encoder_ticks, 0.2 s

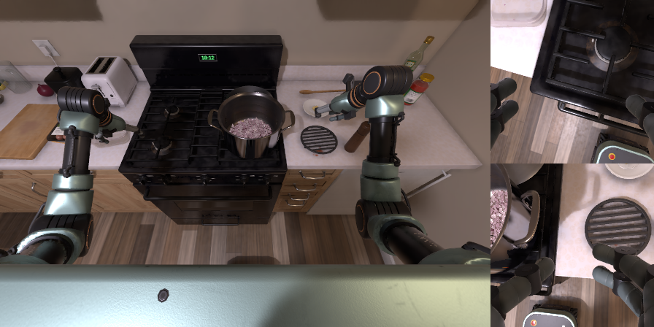R joints 30 16 104 25 -104 94, 613 -277 1185, 48 15 -86, 11 -99 -11, 35, tips 0 -26 144, 12 27 146, -12 27 146. L joints 24 31 95 20 -99 101, 578 449 1115, 33 19 -92, 22 -97 -12, 103, tips 0 60 146, 12 -59 147, -12 -60 147. Torso joints 893. Base. Head 0 57. Camera 123 2 1641, 54 0 -84, 0 -100 0
2390,2231,3234,2336,869,3114,35,0,-26,144,12,27,146,-12,27,146,2321,2402,3134,2279,919,3196,103,0,60,146,12,-59,147,-12,-60,147,893,0,0,2048,2048,2699

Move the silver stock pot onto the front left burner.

2482,2160,3058,2324,896,3135,28,0,-21,143,12,22,145,-12,23,145,2368,2326,3117,2276,899,3195,88,0,55,146,12,-48,147,-12,-50,147,893,0,0,2048,2049,2699
